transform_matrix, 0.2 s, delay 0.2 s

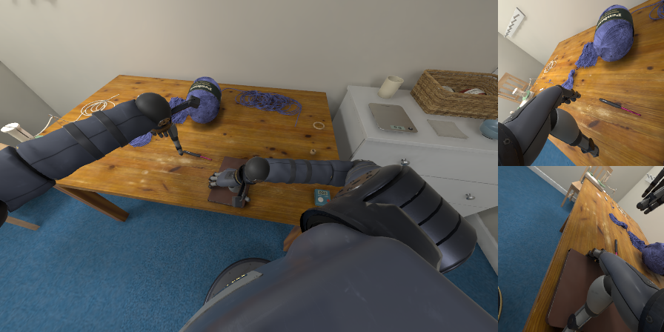R 401 -152 7, 1 0 -100, 85 53 1, 96, tips 15 -35 108, 20 121 114, 4 122 116, -13 126 109, -28 113 96. L 606 -72 165, 0 0 -100, -100 0 0, 96, tips 15 12 123, 21 -106 124, 4 -106 125, -13 -107 122, -28 -104 102. Head -35 53. Camera 110 -43 585, 49 -35 -80, -58 -81 0
right matrix: -0.535 0.845 0.007 0.401 0.845 0.535 0.002 -0.152 -0.002 0.007 -1.000 0.007; gripper: 0.096; thumb: 0.015 -0.035 0.108; index: 0.020 0.121 0.114; middle: 0.004 0.122 0.116; ring: -0.013 0.126 0.109; little: -0.028 0.113 0.096
left matrix: 0.001 -1.000 0.000 0.606 -1.000 -0.001 0.001 -0.072 -0.001 0.000 -1.000 0.165; gripper: 0.096; thumb: 0.015 0.012 0.123; index: 0.021 -0.106 0.124; middle: 0.004 -0.106 0.125; ring: -0.013 -0.107 0.122; little: -0.028 -0.104 0.102
head: -0.619 0.929

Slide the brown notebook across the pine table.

right matrix: -0.412 0.911 0.019 0.376 0.911 0.412 0.006 -0.097 -0.002 0.020 -1.000 0.004; thumb: 0.020 -0.028 0.112; index: 0.020 0.120 0.114; middle: 0.004 0.120 0.116; ring: -0.013 0.124 0.110
left matrix: 0.001 -1.000 0.000 0.607 -1.000 -0.001 0.000 -0.072 0.000 0.000 -1.000 0.164
head: -0.618 0.928
